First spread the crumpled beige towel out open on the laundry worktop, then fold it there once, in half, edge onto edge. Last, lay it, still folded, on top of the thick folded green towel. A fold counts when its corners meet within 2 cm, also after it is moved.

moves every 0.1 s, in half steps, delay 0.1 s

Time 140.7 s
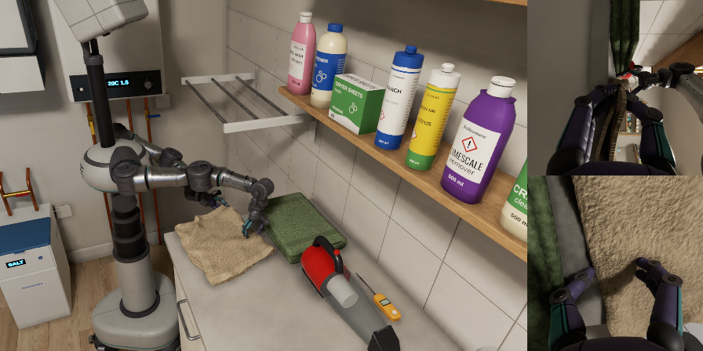C531 R502709496487599490421483441043t500472596i508527597m492527597e455669520 L476710534584505446499401490001t500510598i508496598m492498598e410700603

R498504499t500505500i500495500m500495500
R495502497
R493500495t500505500i500495500m500495500
R495500497t500505500i500495500m500495500
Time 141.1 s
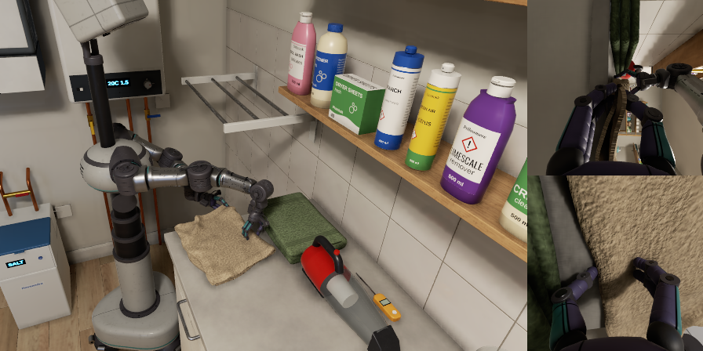C531 R501709496487599490421483442035t500477596i508523597m492523597e455669521 L476710534584505446499401490001t500510598i508496598m492498598e410700603

R495500497t500505500i500495500m500495500
R493500495t500505500i500495500m500495500
R495500497t500505500i500495500m500495500
R495500497t500505500i500494500m500495500
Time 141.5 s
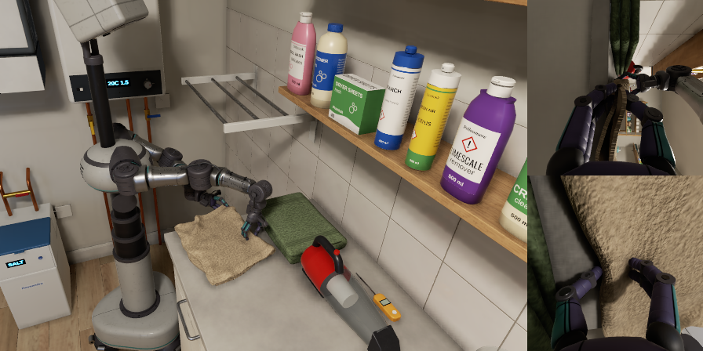C531 R500709495487599490421483442025t500482596i508518597m492518597e455668523 L476710534584505446499401490001t500510598i508496598m492498598e410700603

R495498497t500506500i500494500m500495500e501508506
R495500497t500506500i500494500m500495500e502508504
R495500497t500506500i500494500m500494500
R493500495t500507499i500494499
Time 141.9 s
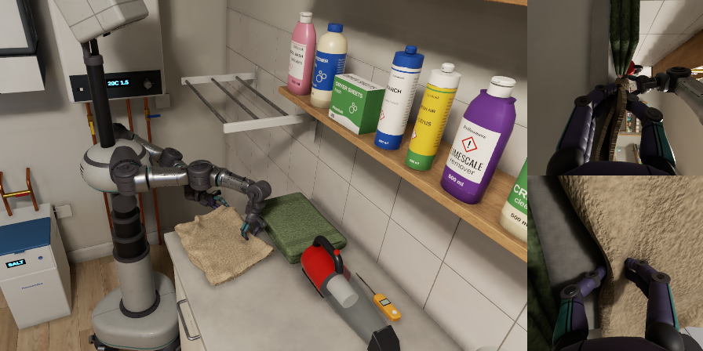C531 R499709494487599490421483441018t500486597i508514597m492514597e455669524 L476710534584505446499401490001t500510598i508496598m492498598e411700603

R493500495t500508499i500493499m500494499
R495500497t500508499m500494500
Rt500503499i500494500m500494500
Ri500493499m500494499
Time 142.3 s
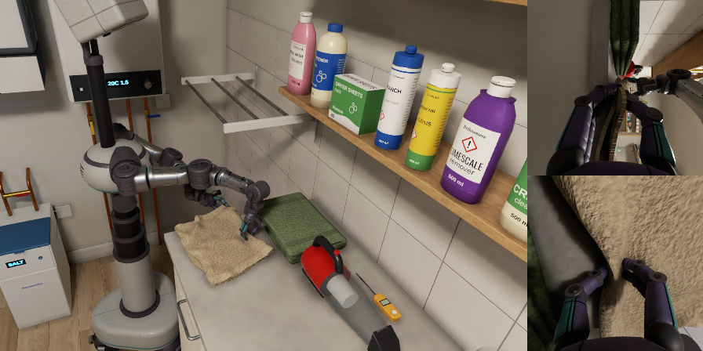C531 R498709494487599490421483441013t500487598i508512598m492511598e455669525 L476710534584505446499401490001t500510598i508496598m492498598e411700603

Ri500493499m500492499
Ri500492499m500492499
Rm500492499
Ri500495499m500491498
Rt500510497i500493497m500492497
Rt500519491i500486493m500485492 L500500500
Rt500527485i500480489m500479488
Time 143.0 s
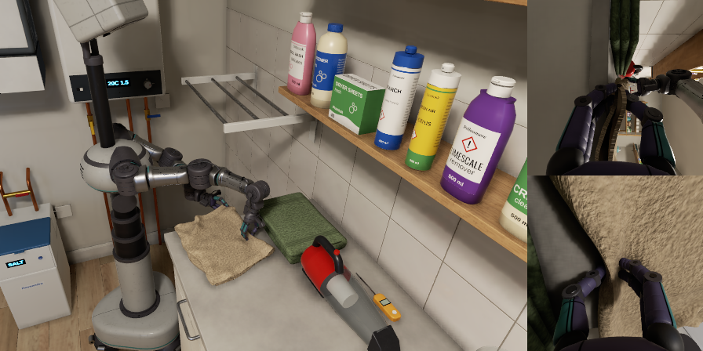C531 R498709493487599490421483441011t500486597i508509598m492507598e455669525 L476710533584505446499401490001t500510598i508496598m492498598e410700603

Rt500528483i500478488m500478487
Ri500479489
hold
hold
R500496500502500497500 L502492501
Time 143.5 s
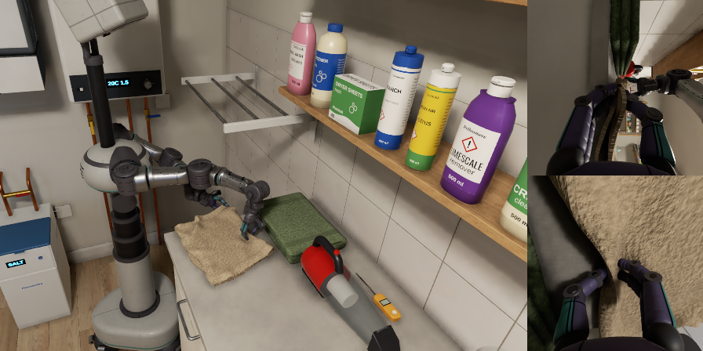C531 R498709493487599490421483442008t500488597i508508597m492506598e455669525 L476710533584505446499401490001t500510598i508496598m492498598e410700603

R499486502502502494500 L503484502
R500474503502504490500 L505472503500498500500
R500462503506506485500 L507460505501496498500
R499454502507506483500 L507452505
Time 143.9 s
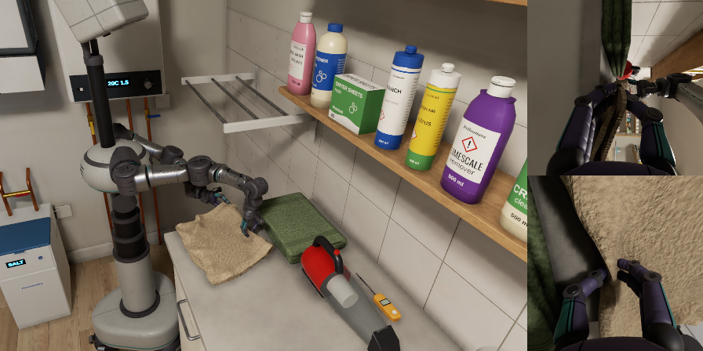C531 R498704494494600492418491443008t500487597i508507597m492505597e454665527 L478704534585505447499401490001t500510598i508496598m492498598e412696604

R499450502505506482500 L508450506500496497500m500520488
R500450503507508480500 L510448507
R499450502507508480500 L508448506500496500500
R499452502505506482500e490476510 L508452506
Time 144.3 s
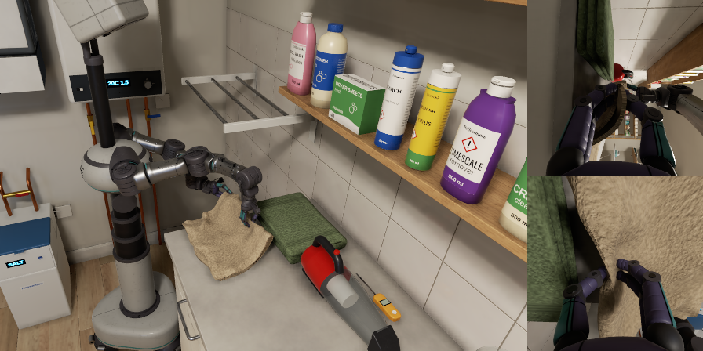C531 R498693494508600497415505448007t500487597i508506597m492505597e452657530 L479693535586504449498401490001t500510598i508496598m492498598e415688605

R499458502506506485500 L508456506501498498500
R500468503505506489500 L507466505
R499478502503504492500 L503478502498498499500
R500488500 L502488501
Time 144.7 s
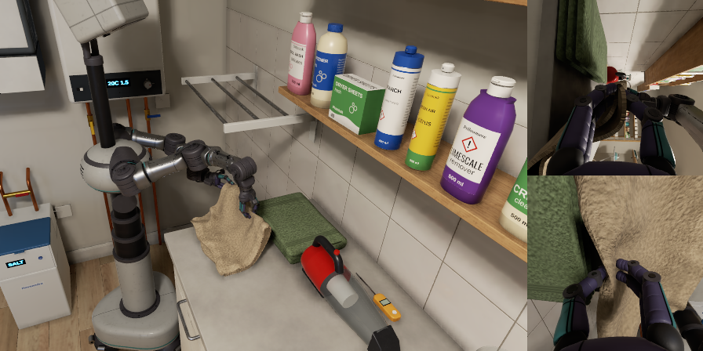C531 R499686495517599499414514451007t500487597i508506596m492505597e450654531 L481686536587503450498401489001t500510598i508496598m492498598e416683606

R500496500
Rm500481489
hold
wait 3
R508500506500502493500 L507500505
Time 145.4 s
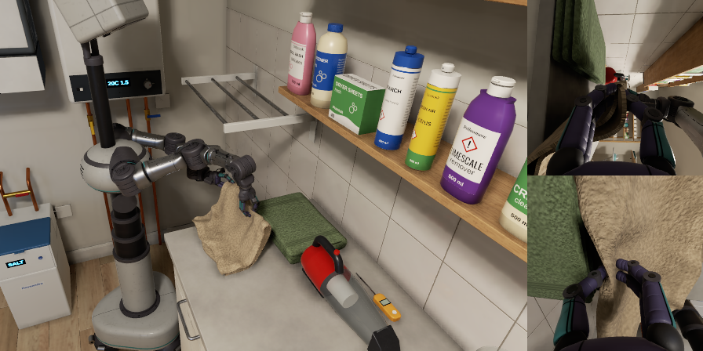C531 R499685495517599499414514451007t500487597i508506596m492505597e450654531 L481685536587503450498401490001t500510598i508496598m492498598e416683606

R518500513501504488500 L516502511500498500500
R532498520501506481500 L528502519
R545498527501510474500 L539504525500498500500
R550500533502512470500 L544506528499496502500
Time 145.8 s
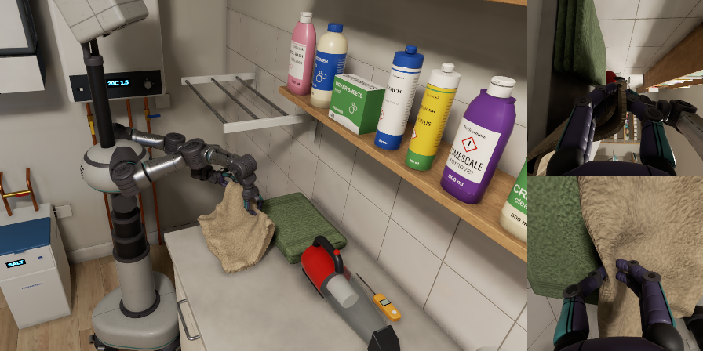C531 R506685499530595498414526455007t500487597i508506596m492504596e450654534 L487686540587503451498401490001t500510598i508496598m492498598e416683605

R552504534500512468500e502518521 L545510529499494502500
R549508532501510467500i500482490e499522526 L542516527500494500500
R544514528504510466500e496522527 L536524522501496498500t500475485
R534516524503510471500 L526528518501496498500t500483491i500509494m500511493
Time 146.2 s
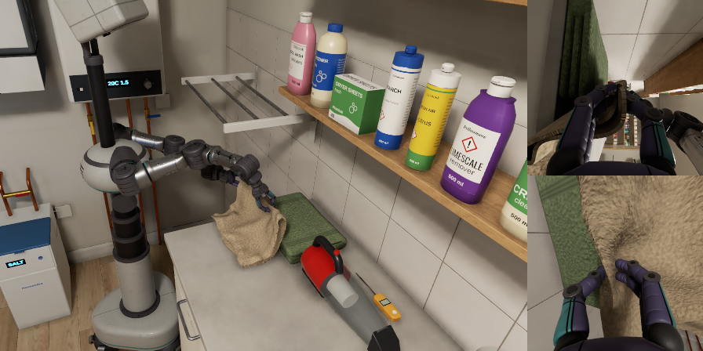C531 R517687505552585496420547462007t500487597i508505596m492504596e450658539 L496690545589504455499401490001t500510598i508496598m492498598e416685601

R525514517503508475500 L519524515t500500497i500493498m500493498
R515510510501504484500 L509516509502498501500t500512499i500482499m500482499
R507504505 L504510505t500515499i500481499m500479499
R503500502501500498500 L502506501501498498500t500516499i500482499m500481498
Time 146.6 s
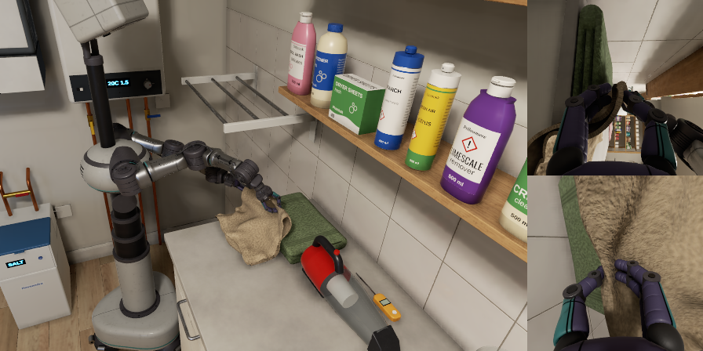C531 R521689508561579495425556465007t500487597i508505596m492504596e449660542 L499694548590504456499401489022t500518596i508484597m492485597e415688598

L498504499t500508499i500491499m500491499
L497502500500500500500t500502500i500498500m500497500
L499502502
L499502502m500501500
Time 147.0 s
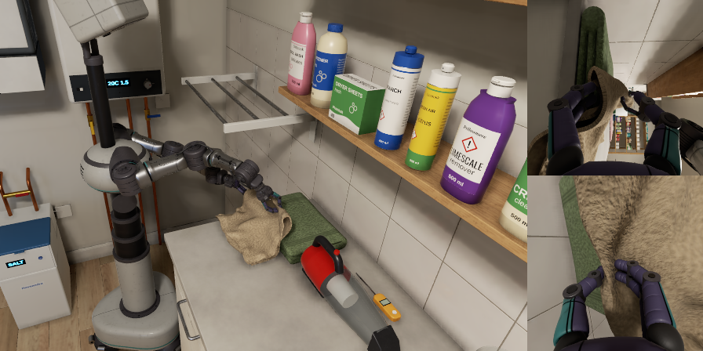C531 R521689508562579495425556466007t500487597i508505596m492504596e449660542 L499695548590504457499401488038t500525596i508476596m492476597e415689598

L497504500t500499500m500501500
L491504506
L482506512
R499500502 L471510521
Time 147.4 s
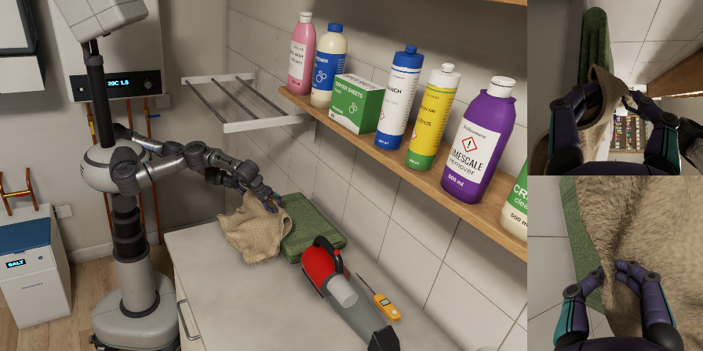C531 R521689508561579495425556466007t500487597i508505596m492504596e449660542 L497696549590504456498401488036t500524596i508477597m492476597e414690602

L462512527
L457512531
L458510529
L467508523
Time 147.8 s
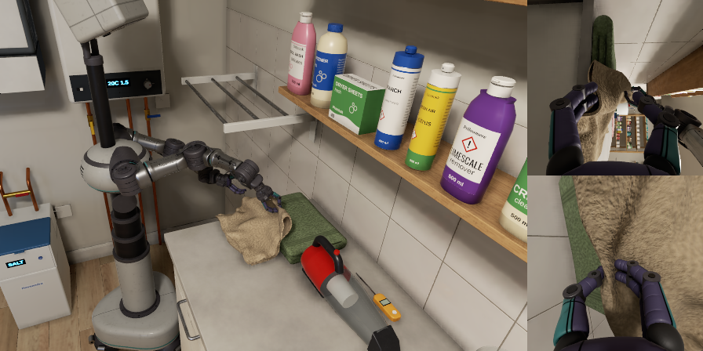C531 R521690508561579495425556466007t500487597i508505596m492504596e449660542 L489698555590504457499401488036t500524596i508477597m492476597e412693614

L478506514
L488502506
hold
hold
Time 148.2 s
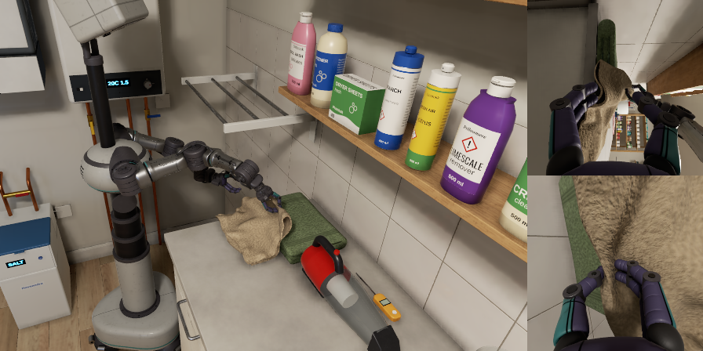C531 R521690508561579495425556466007t500487597i508505596m492504596e449660542 L486699557590504457499401488036t500524596i508477597m492476597e411694618

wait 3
R507498497499500494500
R515496496500502490500
R528496495500502483500
R539496493500500476500
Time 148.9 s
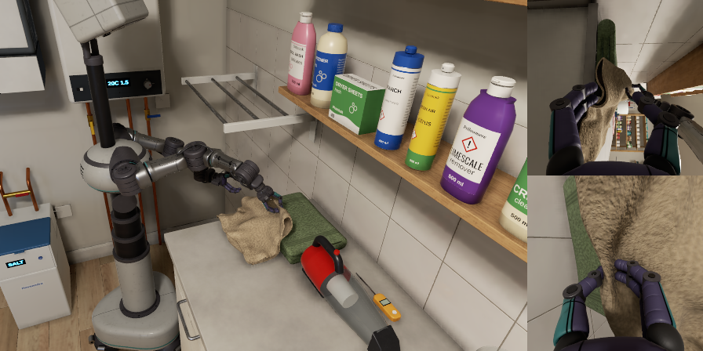C531 R523689507565576494428560466007t500487597i508505596m492504596e450661541 L486699557590504456499401488036t500524596i508477597m492476597e411694618

R546496490499500470500 L500500500
R550494488500502468500
R551492490500502468500
R550490491499502467500
